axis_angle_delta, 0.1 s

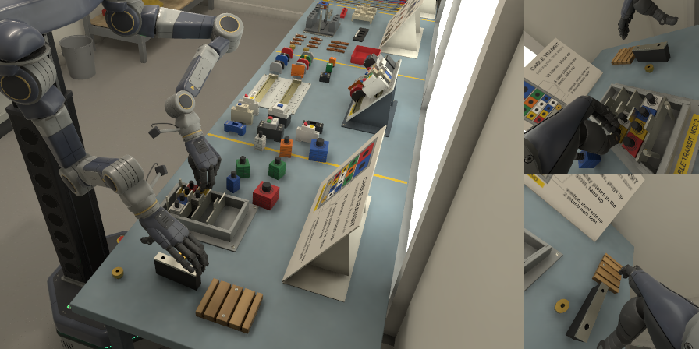R 480 -314 97, -1 -9 -100, 100 -10 0, 96, tips 15 -36 106, 21 130 107, 4 130 108, -12 131 105, -31 124 85. L 422 -27 76, 4 -3 -100, -85 52 -5, 5, tips 15 -36 124, 24 -57 125, 7 -56 125, -10 -43 56, -22 -42 51. Base. Camera 877 -953 960, -22 74 -63, 95 32 5

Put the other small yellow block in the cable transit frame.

right position: 0.0 0.0 0.0; thumb: 0.0 0.1 0.1; index: 0.0 0.0 0.0; middle: 0.0 0.0 0.0; ring: 0.0 0.0 0.0; little: 0.0 0.1 -0.1
left position: -0.1 0.0 0.0; gripper: 0.0; thumb: 0.2 -1.1 -0.4; index: -0.2 0.7 -0.2; middle: 0.0 0.3 -0.1; ring: 0.1 0.1 0.0; little: 0.0 0.0 0.0
base: 0.0 0.0 0.0
